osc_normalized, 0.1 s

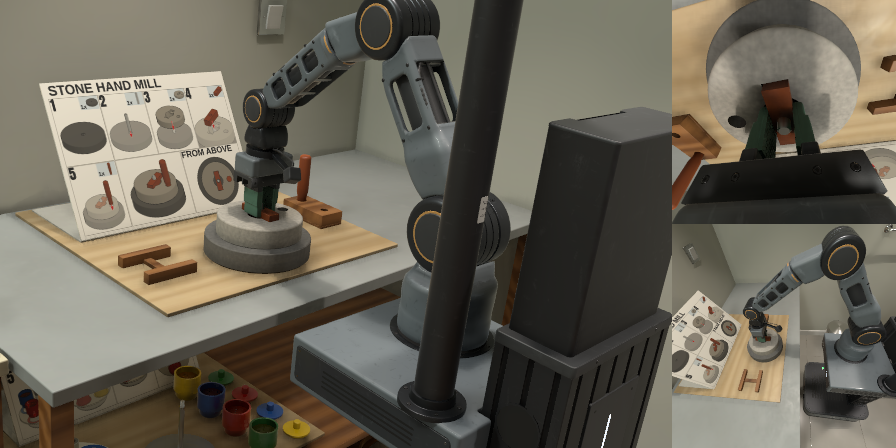R 512 -5 100, 1 1 -100, -2 100 1, 23. Base. Camera -606 943 625, 65 -67 -35, -69 -72 10

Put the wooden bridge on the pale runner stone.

[0.000, 0.000, 0.000, 0.000, 0.000, 0.000, 0.20, 0.000, 0.000, 0.000]
